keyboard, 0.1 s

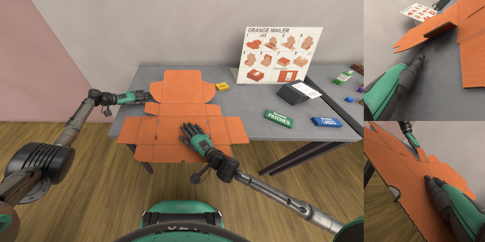R 47 526 260, -18 91 36, -45 -40 80, 30, tips 55 104 74, 27 144 97, 4 153 102, -18 145 97, -40 123 86. L -255 519 505, 25 94 25, -82 34 -46, 29, tips 56 -104 75, 27 -144 97, 4 -152 104, -17 -142 102, -40 -123 85. Base. Head 0 43. Camera 1255, 0 79 61, 100 0 0

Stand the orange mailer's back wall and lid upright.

R> x16 L> d13 w6 x1
